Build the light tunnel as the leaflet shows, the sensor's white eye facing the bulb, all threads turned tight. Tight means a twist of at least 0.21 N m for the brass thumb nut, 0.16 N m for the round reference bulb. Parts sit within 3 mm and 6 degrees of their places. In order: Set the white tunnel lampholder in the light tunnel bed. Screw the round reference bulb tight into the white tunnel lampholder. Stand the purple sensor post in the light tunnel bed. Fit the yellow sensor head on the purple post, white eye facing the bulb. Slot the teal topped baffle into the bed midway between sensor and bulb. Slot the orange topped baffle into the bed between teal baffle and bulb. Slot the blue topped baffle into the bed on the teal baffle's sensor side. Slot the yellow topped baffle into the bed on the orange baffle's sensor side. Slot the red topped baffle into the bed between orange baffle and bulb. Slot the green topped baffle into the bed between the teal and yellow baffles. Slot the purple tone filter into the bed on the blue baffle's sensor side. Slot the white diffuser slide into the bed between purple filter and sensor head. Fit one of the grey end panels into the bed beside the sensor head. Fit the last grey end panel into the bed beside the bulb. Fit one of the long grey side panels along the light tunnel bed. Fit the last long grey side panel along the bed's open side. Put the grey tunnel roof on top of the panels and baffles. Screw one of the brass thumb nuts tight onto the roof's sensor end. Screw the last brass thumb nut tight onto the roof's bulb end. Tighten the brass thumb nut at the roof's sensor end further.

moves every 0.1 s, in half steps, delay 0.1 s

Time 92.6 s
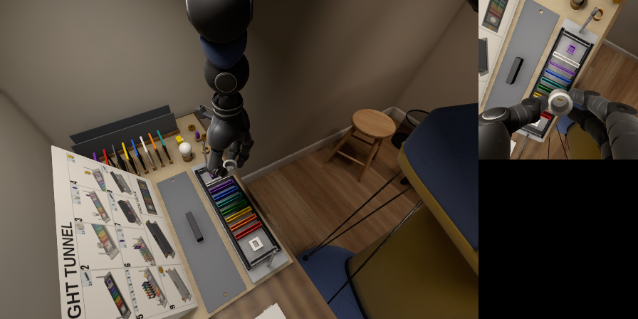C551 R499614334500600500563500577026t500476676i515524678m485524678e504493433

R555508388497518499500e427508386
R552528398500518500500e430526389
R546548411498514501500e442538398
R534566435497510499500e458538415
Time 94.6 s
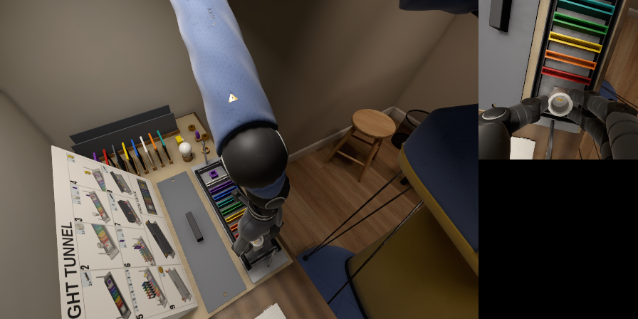C551 R515646300500600500577500563026t500476676i515524678m485524678e478516389

R502508499
R502508499
R501496497t500521492i500480493
hold
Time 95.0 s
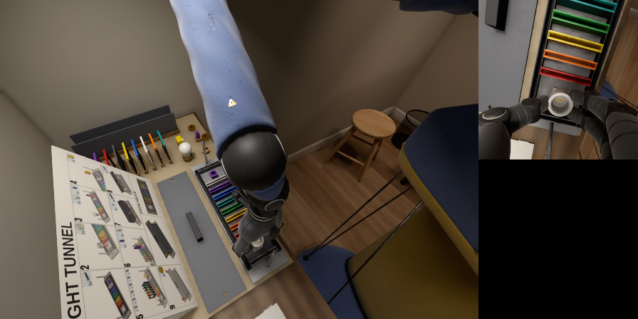C551 R515647300500600500577500563026t500476676i515524678m485524677e478517389

hold
hold
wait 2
R501506497t500523491i500479492m500480493
R501512497
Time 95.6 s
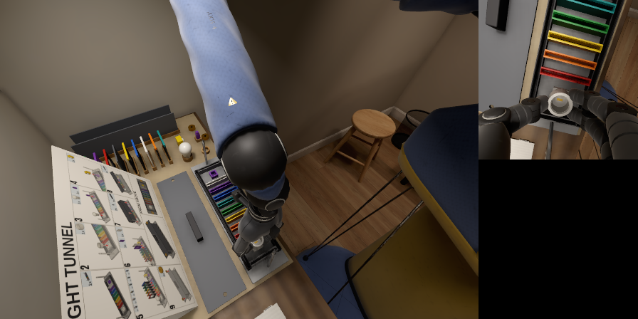C551 R515647300500600500577500563026t500476676i515524678m485524677e478517389

R501516497
R501520497
R501520497
Rt500525489i500481493
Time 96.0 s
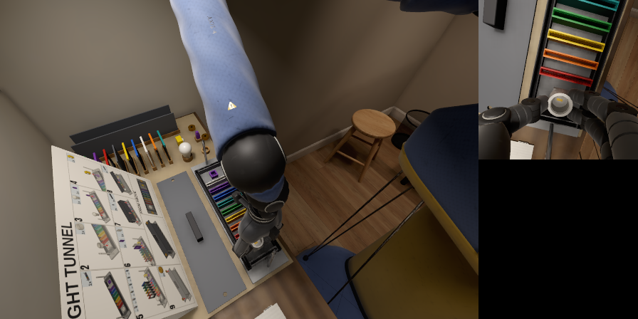C551 R515649300500600500577500564026t500476676i515524677m485524677e478518389

R500504500
R502496499
R502494499
hold
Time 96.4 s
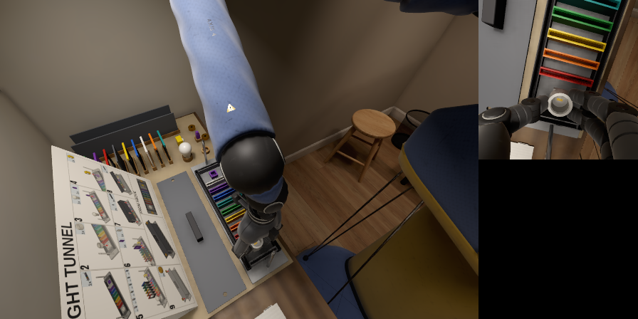C551 R515649300500600500577500563026t500476676i515524677m485524677e478519389

hold
Rt500513495i500490497m500490497
Rt500501500i500499500m500499500
Rt500499500i500501500m500501500
Rt500498500i500503500m500503500
Rt500498500i500503500m500503500
hold
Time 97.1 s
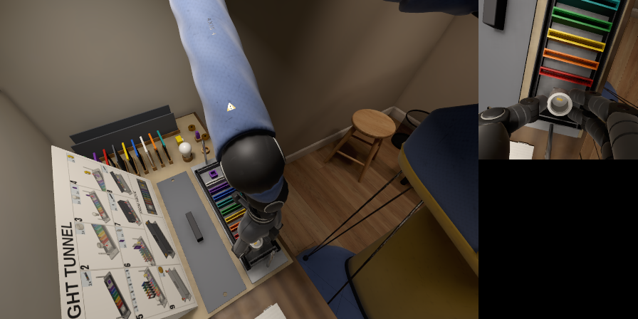C551 R515649300500600500577500563031t500473677i515526678m485526678e478518389

hold
Rt500498500m500501500
Ri500501500m500501500
Rt500498500m500501500
Ri500501500m500501500
Rt500499500
Ri500501500
hold
hold
R504498499
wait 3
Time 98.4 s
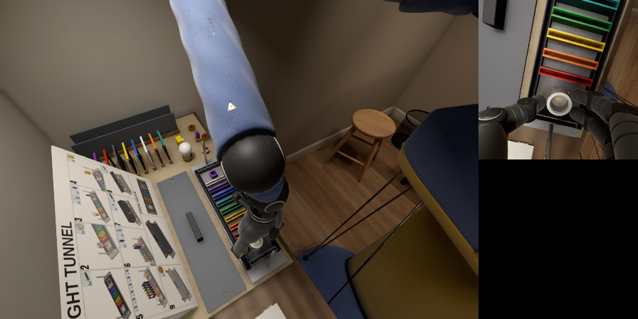C551 R515649300500600500577500563038t500469677i515529678m485529678e478519389

R504492499
R504480499
R502458499
R500438500
R492412514500496500500e515424535
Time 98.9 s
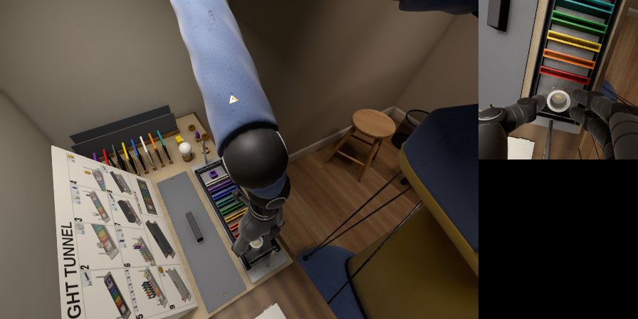C551 R515645300500600500577501563038t500469677i515529678m485529678e478516389

R479398531502490499500
R462402554502480499500
R448420574502474499500t500496500i500504500m500505500
R437444589502470499500t500495500i500505500e570458623
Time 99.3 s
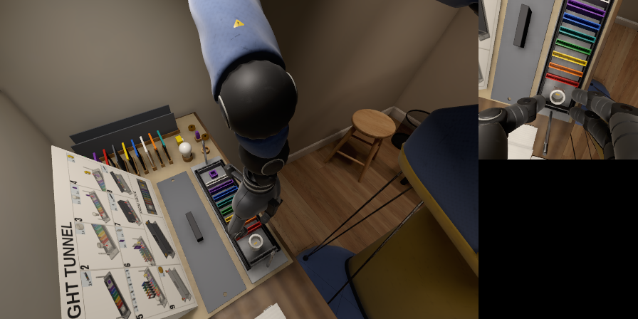C551 R510625306499600500572501569038t500469677i515529678m485529678e483499400

R431462596502468499500e575474624
R429478598502466499500e576490615
R427488599503466501500m500501500e574498605
R427496599503464501500e571506589
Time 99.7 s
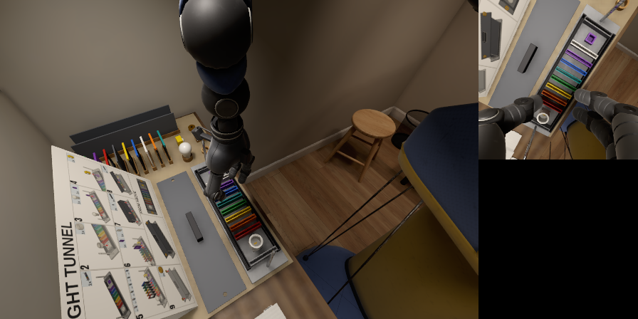C551 R496616327500600499554500584047t500464677i515534678m485534678e499492426

R427496599503464501500e567506578
R427498599501466502500e567508572
R429500598501466502500e561508563
R430506600503464501500
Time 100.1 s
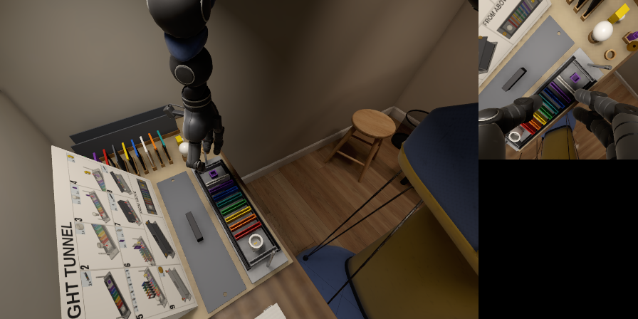C551 R480616349501600499530501595048t500464677i515534678m485534678e513493443

R429510598503466501500
R434520588503468501500
R443530576503472501500e517516517
R456546561501478504500e510518511
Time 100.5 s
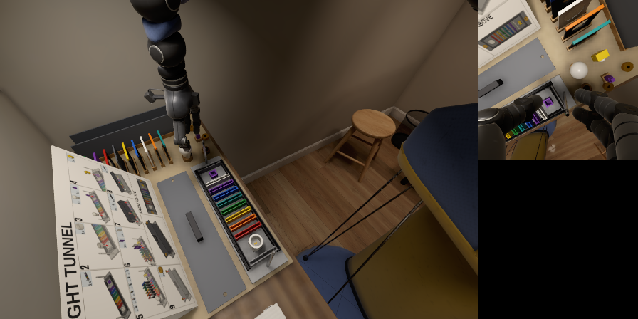C551 R465619370501600499506501600048t500464677i515534678m485534678e522496452

R469558543501484504500
R483560523
R496550506501496502500
R501528497
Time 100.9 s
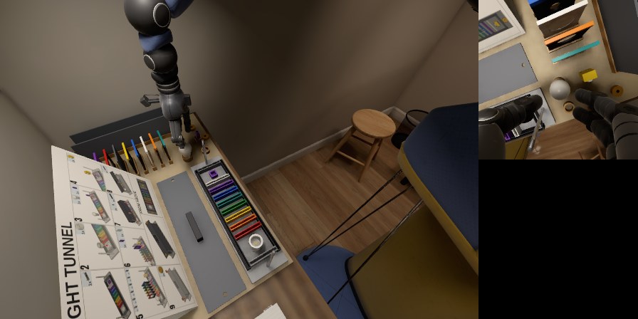C551 R457633381501600500493500600048t500464677i515534678m485534678e522501452

R503508497
hold
hold
R501508496
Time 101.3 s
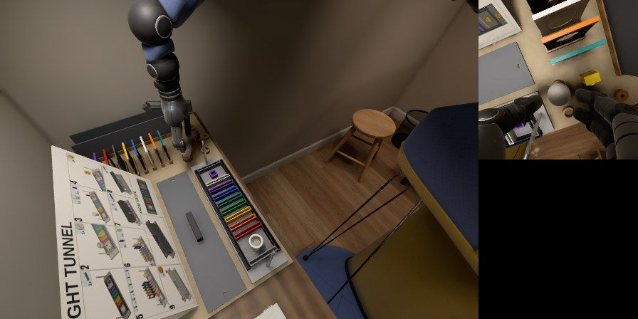C551 R457635381500600500493500600048t500464677i515534678m485534678e522502452

R501520496502500499500
R501528496
R501528497
R502526499
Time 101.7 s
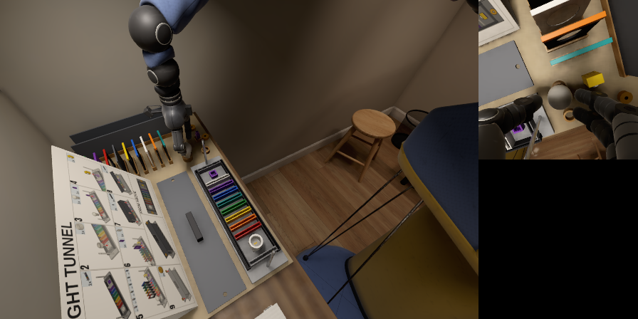C551 R457639380500600500493500600048t500464677i515534678m485534678e520504451

R504522499
R503512497
hold
hold
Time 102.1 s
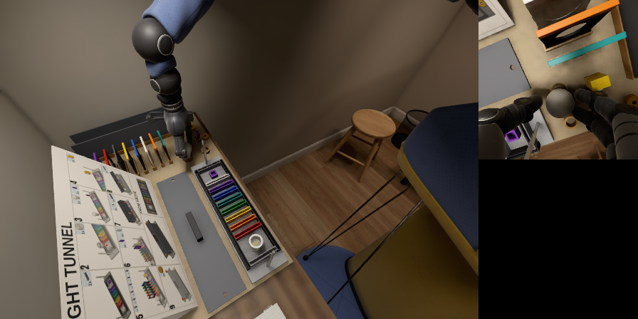C551 R457645381500600501493499600048t500464677i515534678m485534678e519506450

Rt500504500i500496500m500496500
Rt500505500m500495500
Rt500505500i500496500
Rt500505500i500496500m500495500
Rt500505500i500496500m500495500
